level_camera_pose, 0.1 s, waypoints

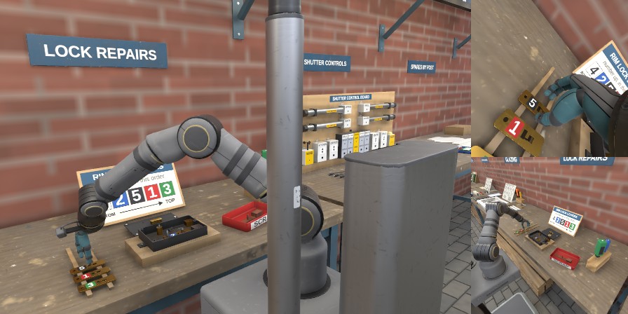R -420 432 803, 0 100 0, -61 0 79, 38, tips 12 14 104, 20 64 105, 6 64 105. Base. Camera 1352, -1 20 98, 100 3 0
R395608451500600500439500579038t500500500i500500500m500500500 B500500500

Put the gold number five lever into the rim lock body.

R395609451500600500439500579038
